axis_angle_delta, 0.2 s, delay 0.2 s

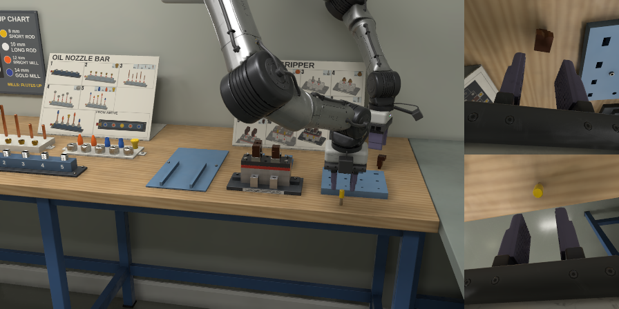R 357 -166 77, 0 20 -98, 100 -2 0, 33. L 460 134 80, 0 0 -100, -31 -95 0, 38. Base. Camera 298 -1309 573, -17 92 -36, 98 18 0

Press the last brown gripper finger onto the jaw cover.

right position: 0.0 0.0 0.0
left position: 0.6 -0.2 -0.9; rotation: 0.47 0.54 0.70 0.7
base: 0.0 0.0 0.0
